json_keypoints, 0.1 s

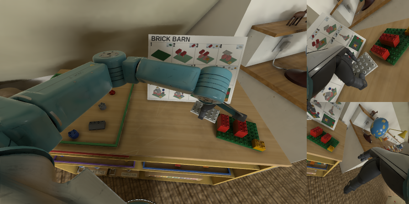R 455 -355 198, 0 0 -100, 100 0 0, 96, tips 15 -12 123, 21 106 124, 4 106 125. L 571 16 86, -1 0 -100, -100 6 1, 33, tips 16 -15 109, 15 -81 110, 6 -45 62. Base. Head 32 49. Camera 229 41 456, 56 35 -75, 53 -85 0
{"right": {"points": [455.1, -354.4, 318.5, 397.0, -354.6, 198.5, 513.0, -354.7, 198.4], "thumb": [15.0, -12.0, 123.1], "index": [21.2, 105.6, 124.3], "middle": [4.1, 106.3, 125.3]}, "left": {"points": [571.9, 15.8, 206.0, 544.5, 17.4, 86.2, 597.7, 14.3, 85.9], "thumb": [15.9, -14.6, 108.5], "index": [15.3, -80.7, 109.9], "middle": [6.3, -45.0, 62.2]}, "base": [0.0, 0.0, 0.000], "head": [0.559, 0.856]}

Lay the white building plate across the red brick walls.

{"right": {"points": [455.3, -354.6, 318.6, 397.3, -354.6, 198.6, 513.3, -354.6, 198.6]}, "left": {"points": [588.0, -44.4, 203.8, 569.0, -46.5, 83.8, 607.0, -42.5, 83.8], "thumb": [14.9, -21.6, 106.5], "index": [16.3, -72.5, 108.9], "middle": [6.3, -45.0, 62.1]}, "base": [0.1, 0.0, 0.000]}
